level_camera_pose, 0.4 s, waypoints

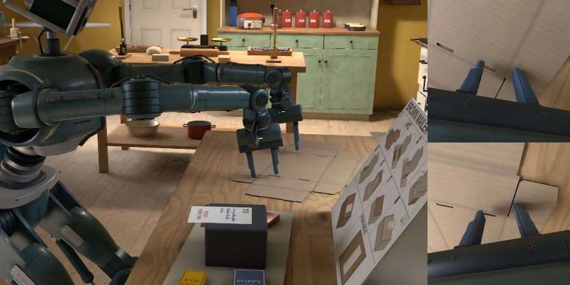R 135 478 1422, 18 97 19, -98 18 0, 49. L 221 479 1644, 14 97 -19, -97 17 18, 48. Base. Camera 500, 0 27 96, 100 -1 0
R534620606518597519402518500049 L555620661514597481403517518048 B500500500

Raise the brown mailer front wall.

R523622600517597518402518500050 L538622657513597481403516518050
